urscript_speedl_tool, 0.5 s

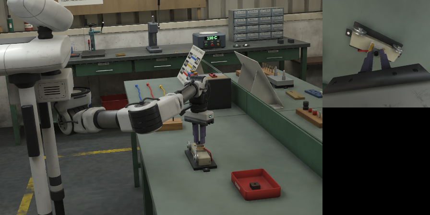R 118 590 1627, -1 100 0, -71 0 70, 21. Base. Camera 675, -1 27 96, 100 5 0

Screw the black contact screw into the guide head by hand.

speedl(in_tool([0.000, 0.000, 0.000, 0.00, -0.01, -2.22]), a=5)
rq_move(206)
set_base([0.000, 0.000, 0.000])
